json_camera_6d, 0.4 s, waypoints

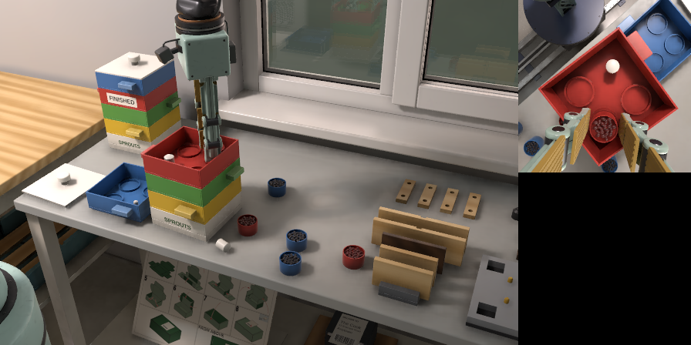R -100 -60 1183, 3 85 52, -26 -50 83, 47. Base. Camera 739, -3 -85 -52
{"arm": {"position": [-0.100, -0.060, 1.183], "rotation": [-0.964, 0.159, -0.211, -0.263, -0.498, 0.827], "gripper": 0.047}, "base": [0.000, 0.000, 0.000]}

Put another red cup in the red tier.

{"arm": {"position": [-0.096, -0.091, 1.157], "rotation": [-0.980, 0.124, -0.153, -0.195, -0.508, 0.839], "gripper": 0.047}, "base": [0.000, 0.000, 0.000]}
